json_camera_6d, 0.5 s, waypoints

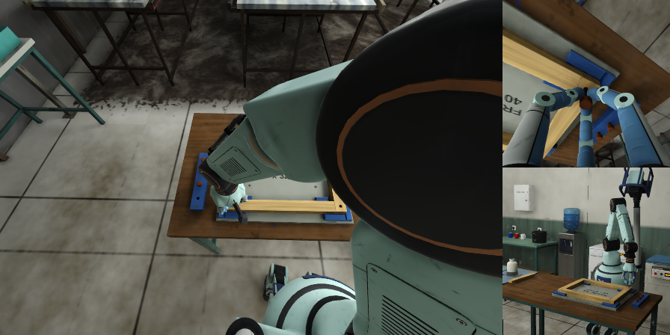R -68 111 624, -4 45 89, -100 -3 -3, 6, tips 0 -12 145, 9 5 145, -10 5 145. Base. Camera 669, 0 -48 -88
{"arm": {"position": [-0.068, 0.111, 0.624], "rotation": [-0.012, 0.894, -0.449, -0.999, -0.027, -0.026], "gripper": 0.006, "thumb": [0.000, -0.012, 0.145], "index": [0.009, 0.005, 0.145], "middle": [-0.010, 0.005, 0.145]}, "base": [0.000, 0.000, 0.000]}

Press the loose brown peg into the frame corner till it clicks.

{"arm": {"position": [-0.068, 0.113, 0.627], "rotation": [-0.010, 0.905, -0.425, -0.998, -0.033, -0.048], "gripper": 0.000, "thumb": [0.000, -0.009, 0.144], "index": [0.005, 0.003, 0.143], "middle": [-0.006, 0.003, 0.143]}, "base": [0.000, 0.000, 0.000]}
